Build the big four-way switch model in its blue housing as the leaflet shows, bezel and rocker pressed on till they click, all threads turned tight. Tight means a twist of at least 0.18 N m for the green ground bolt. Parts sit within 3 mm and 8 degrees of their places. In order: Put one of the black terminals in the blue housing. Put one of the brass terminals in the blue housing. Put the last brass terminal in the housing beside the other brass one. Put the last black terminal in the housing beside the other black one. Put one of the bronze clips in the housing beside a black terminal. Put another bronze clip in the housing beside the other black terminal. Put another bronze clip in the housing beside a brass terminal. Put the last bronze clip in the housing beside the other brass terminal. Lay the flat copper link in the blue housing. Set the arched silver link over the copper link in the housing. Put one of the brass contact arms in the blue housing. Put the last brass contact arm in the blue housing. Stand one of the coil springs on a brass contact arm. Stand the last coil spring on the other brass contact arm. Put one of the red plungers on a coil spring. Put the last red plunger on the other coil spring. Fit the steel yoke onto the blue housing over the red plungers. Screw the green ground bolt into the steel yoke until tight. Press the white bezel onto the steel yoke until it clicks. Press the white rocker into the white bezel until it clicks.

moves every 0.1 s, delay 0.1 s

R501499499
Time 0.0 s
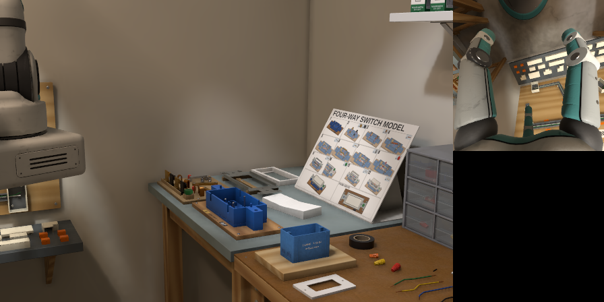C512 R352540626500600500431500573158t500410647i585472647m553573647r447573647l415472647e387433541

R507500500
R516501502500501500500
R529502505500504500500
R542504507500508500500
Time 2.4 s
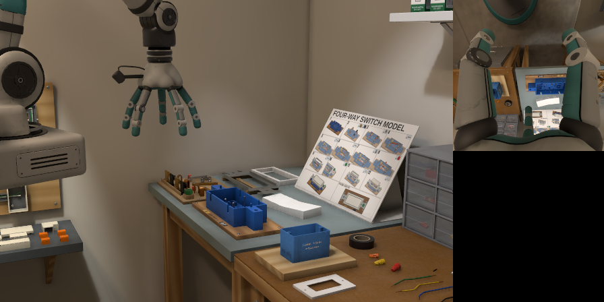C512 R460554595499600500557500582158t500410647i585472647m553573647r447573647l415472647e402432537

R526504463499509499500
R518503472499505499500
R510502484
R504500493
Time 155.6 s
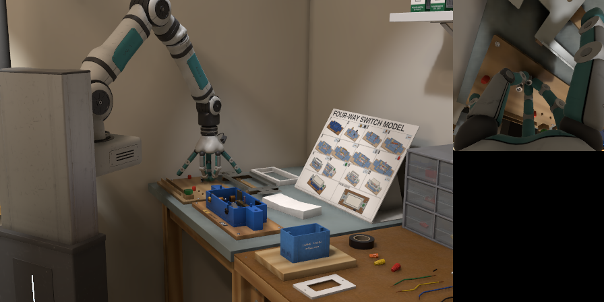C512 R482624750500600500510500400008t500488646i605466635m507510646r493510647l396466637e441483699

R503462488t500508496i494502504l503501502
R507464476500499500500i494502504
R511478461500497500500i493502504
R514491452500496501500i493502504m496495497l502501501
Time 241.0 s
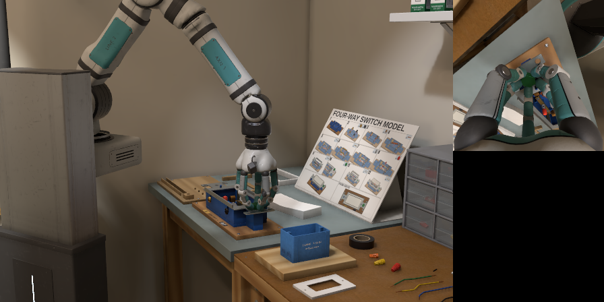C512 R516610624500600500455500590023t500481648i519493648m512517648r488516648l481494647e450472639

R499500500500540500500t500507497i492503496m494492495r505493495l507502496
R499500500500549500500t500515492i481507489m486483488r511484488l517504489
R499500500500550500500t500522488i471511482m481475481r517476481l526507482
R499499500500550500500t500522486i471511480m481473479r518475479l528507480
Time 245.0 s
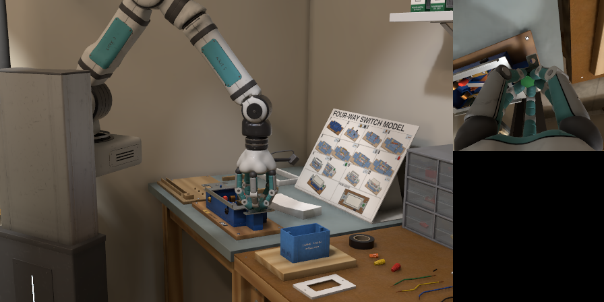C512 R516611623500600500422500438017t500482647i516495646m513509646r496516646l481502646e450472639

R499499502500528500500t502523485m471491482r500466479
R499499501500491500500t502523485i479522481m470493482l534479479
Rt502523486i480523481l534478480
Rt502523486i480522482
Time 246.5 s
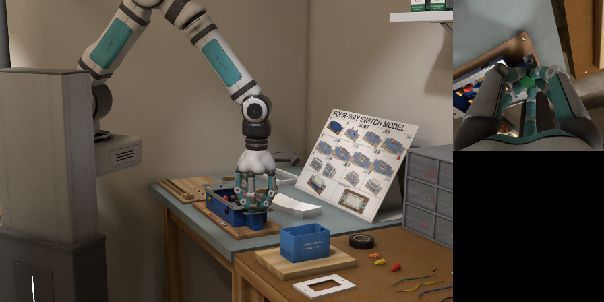C512 R517611623499600500417500444023t500479646i518494646m514512646r494519646l477503646e450472639

R499475500t500489500i514496501m507516500r488509500l490489501
R499473500t500490500i512496501m507512500r491508500l491491500
R499478500t500490500i511496501m506509501r493507501l490494500
R499487500t500489500i511496501m506508501r493508501l489495500
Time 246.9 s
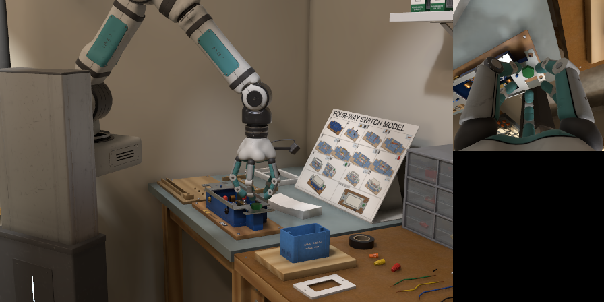C512 R516602623500600500417500444053t500466646i532490646m520528646r481529646l467491646e445469640

R499494500t500489500i511496500m506509500r493509500l489495500
Rt500489500i511496500m507509500r493509500l488496500
Rt500489500i511496500m507510500r493509500l489496500
Rt500488500i512496500m507510500r493510500l488496500
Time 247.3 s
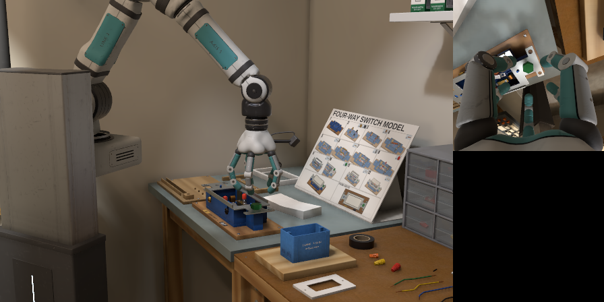C512 R516598623500600500417500444078t500452646i545486647m527538646r473538646l454485647e443467640

Rt500488500i512496500m507510500r492510500l488496500
Rm506508500r494508500
R499500500l496499500
Rm502502500
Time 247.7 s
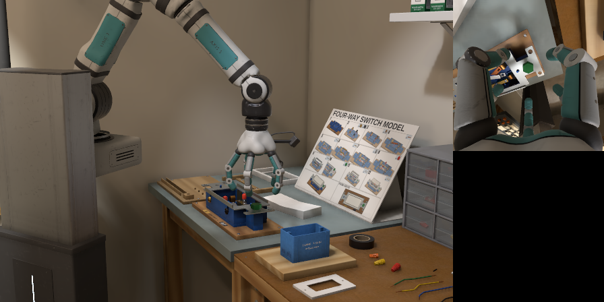C512 R516598623499600500417500444105t500439646i558481647m535549646r465549647l441481647e443467640

hold
Ri501500500
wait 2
Rt500496501i507498500m502503501r498503501l493497501
Rt500488502i520494499m507510502r493510502l481493499
Rt500482502i537488493m512517501r489515501l463488493
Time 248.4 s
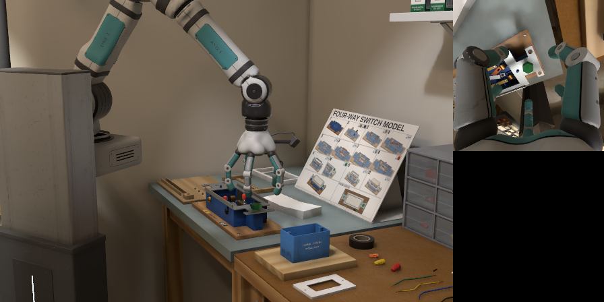C512 R516598623499600500417500444113t500435647i563480647m538552647r462553647l437480647e443468640

Rt500480500i538488489m513518499r487517499l463488489
Ri532489485m509513498r490513498l468490486
Rt500489498i520493487l480494487
hold
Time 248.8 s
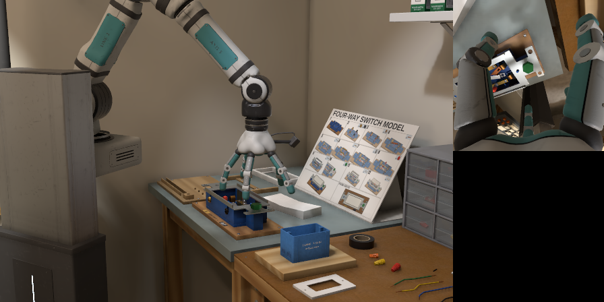C512 R516598623499600500417500444158t500412647i608465634m552572647r448572647l393465634e443468640

Rt500498499
Rt500503500m499498500r501499500l497499498
R501500508t500507500i501500499m497496500r503496500
R503501519500499500500t500509500m495493500r505493500
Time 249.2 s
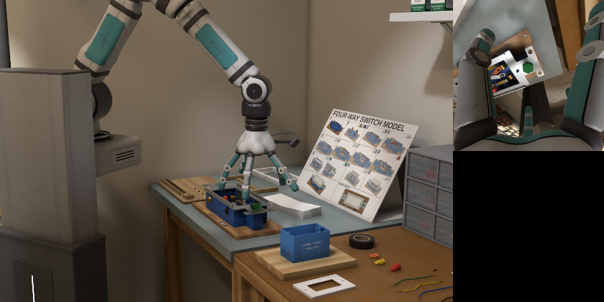C512 R516598624499600500417500444158t500411647i612463630m552571647r448572647l387464629e443468640

R506502533499493500500t500510500m494492500r506492500
R508502544500487500500t500510500m494491500r506491500
R508502550500479500500t500508500m494491500r506491500
R508502552500472499500t500506500m497496500r503497500
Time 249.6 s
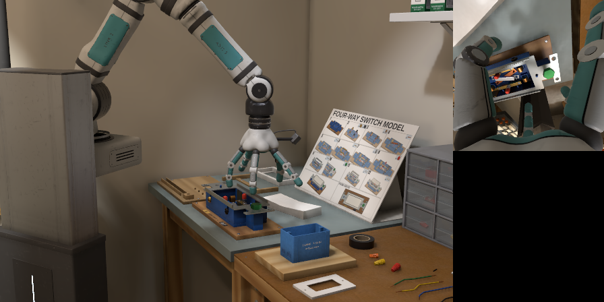C512 R519600639499600500426499433136t500424647i613464629m545562647r455562647l388464631e445468645

R509503552501468499500t500505500m497496500r503497500
R509503551501467500500t500498500i499500501m497496500r503497500
R509503551501466500500t500495500i500499500m500499500r500499500
R509503552501466500500t500498500i501500500m499500500r501499500
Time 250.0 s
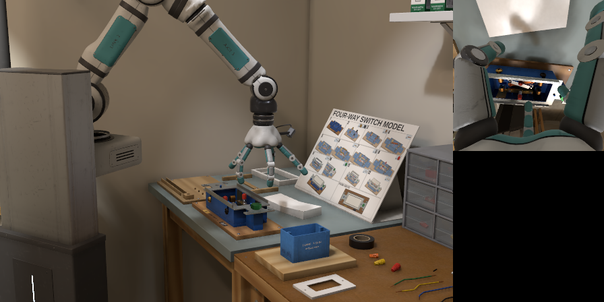C512 R524601664500600499472499404126t500426647i613463629m541556647r459557647l388464631e449471656

R509503552501466500500t500504500m500501500
R509503551501467500500t500510500i498501502m495494500r505494500l500499500
R508503551501467499500t500502500i500500499m501500500r500499500l499499498
R508503551501467499500t500500499m501501500
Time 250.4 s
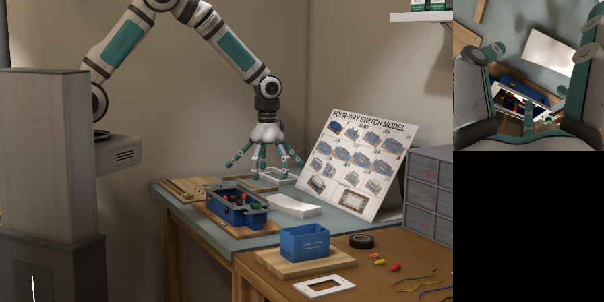C512 R528603684500600499516499401119t500431647i611464631m539554647r461555647l389464631e452474663

R509502551501467500500i503499497
R509502550501466500500
R509503550501466500500l499500500
R508503551501467500500r500501500
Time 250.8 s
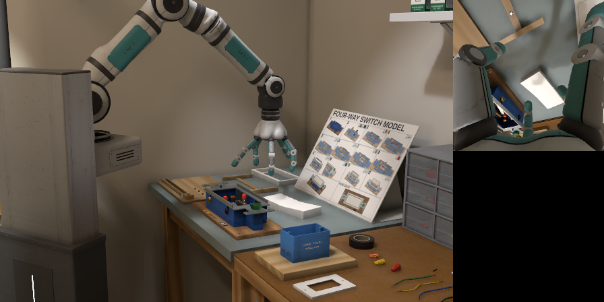C512 R532604707500600500563500422123t500430646i611464631m541556647r459556647l388463629e456480673

R508502551501467500500
R509502551501467499500
R509503551501466499500
R509503550500466499500
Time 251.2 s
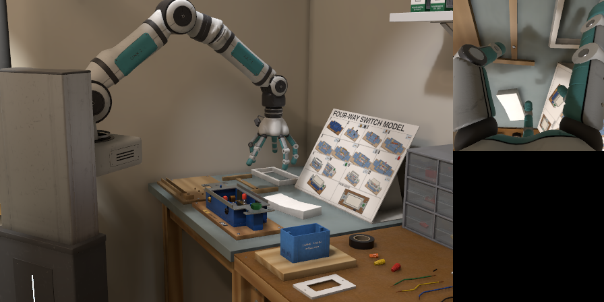C512 R536606730500600500593500462123t500430646i612464630m541556647r459556647l387463629e461489684

R509502550500467500500
R509502551501467500500
R509503550501468500500
R509503548501470499500
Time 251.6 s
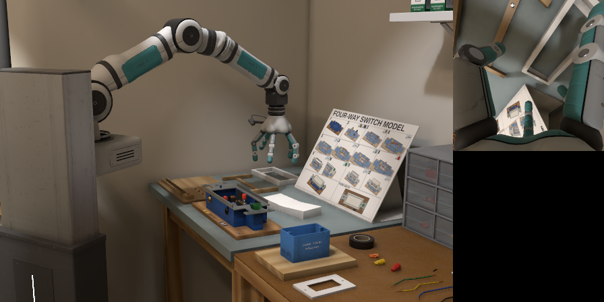C512 R541607755499600500598501518123t500430646i612464630m541556647r459556647l387463629e465507698

R507508543501477499500
R506515536501484500500
R504520522501491500500
R501521508
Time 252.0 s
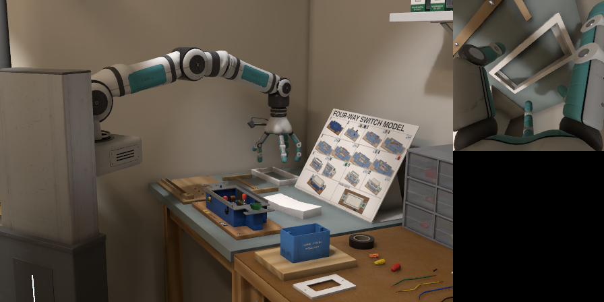C512 R543612770499600500590501543123t500430646i612464630m541556647r459557647l387463629e467523705

R500513500
R499505498
R500499499500500499500
hold
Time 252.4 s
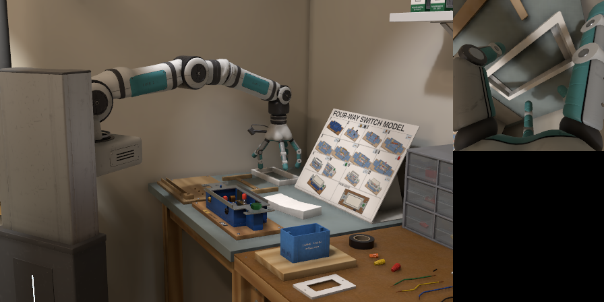C512 R544618771500600500590500544123t500430646i612464630m541556647r459556647l387463629e468530706

R499499499
hold
hold
R499503499
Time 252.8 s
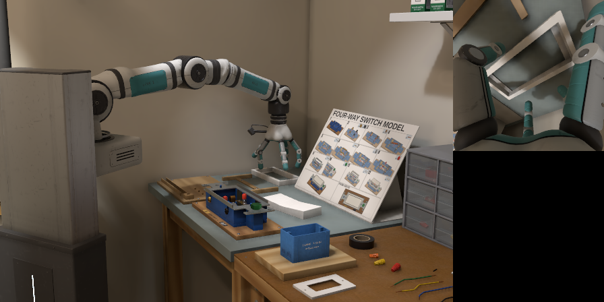C512 R544618771500600500590500544123t500430646i612464630m541556647r459556647l387463629e468530706

R498509499
R498513498
R499514498
R499512499
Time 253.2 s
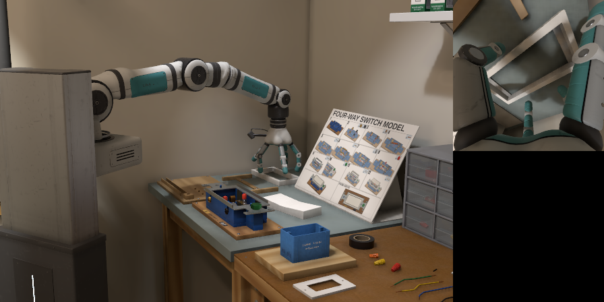C512 R544622770500600500590500544123t500430646i612464630m541556647r459556647l387463629e468532707

R499509499
R499506499
hold
hold
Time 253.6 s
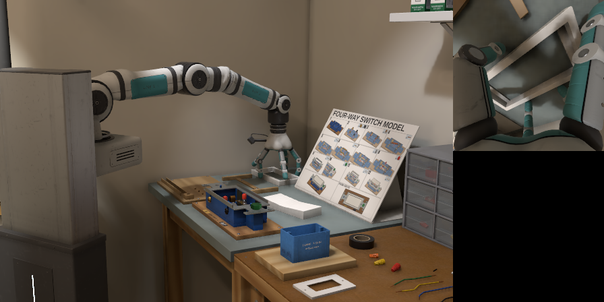C512 R544626770500600500590500544123t500430646i612464630m541556647r459556647l387463629e468535707

hold
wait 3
R499498498
hold
hold
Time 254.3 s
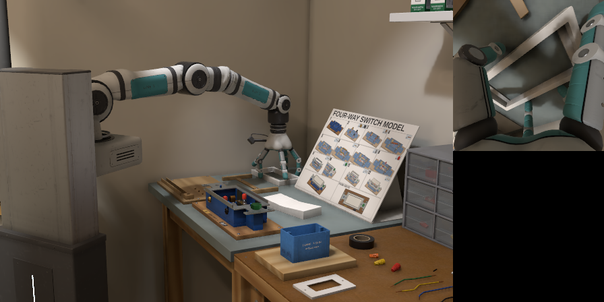C512 R544626770500600500590500544123t500430646i612464630m541556647r459556647l387463629e468534707

hold
Rt500503501i501500499m499498500r501499500
Rt500506501m497496500r502496500
hold
Rt500503500m497496500r502496500
Ri502499498m497496500r503497500
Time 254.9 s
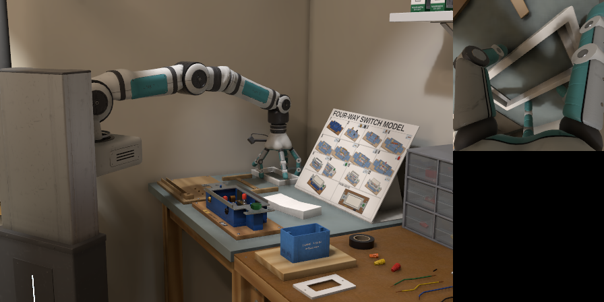C512 R544626770500600500590500544116t500435647i611464631m539554647r461554647l387463629e468535707

Rt500501500m497496500r503497500
Rt500502500m497496500r503497500
Rt500503500m497496500r503496500
Rt500499500m500501500
Rt500501500m499499500r501499500
Rt500516499i499500501m492488499r508489499l502501502
Rt500530495i496501503m485478496r514480496l505502504
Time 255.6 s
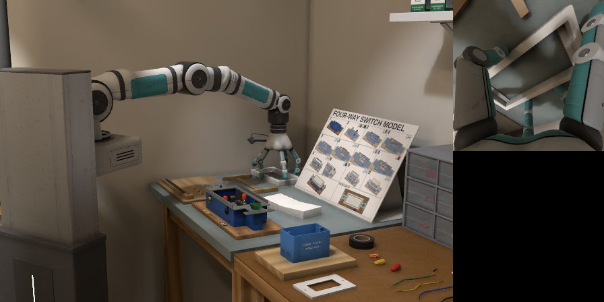C512 R544626770500600500590500544108t500435647i612464630m536550647r464550647l387463629e468535707

R499496498t500537492i493502506m481474494r518474494l507502506
R499487498l506502505
R498474497t500538490i494502505m482472492r518472493l506502505
R496461493t500537491i494502505l506502505
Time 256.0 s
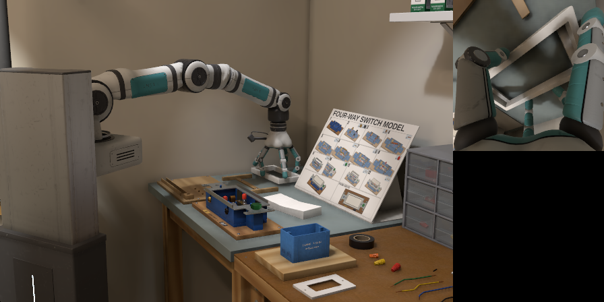C512 R544621770500600500590500544103t500439646i605466636m533548647r466549646l395466636e468530706

R493457485i494502504m483471492l506502504
R489467475r517471493l506502504
R485479467l504501503
R482486460i494502504m484470493l506502504
